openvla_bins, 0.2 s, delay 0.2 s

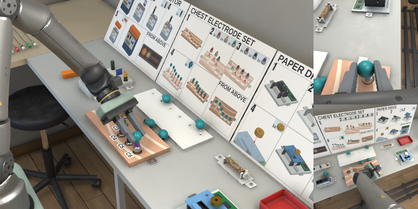R -58 87 1322, 57 81 -12, -70 41 -59, 27. Camera 1707, -2 -84 -55

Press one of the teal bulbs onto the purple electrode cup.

128 132 130 128 128 128 39
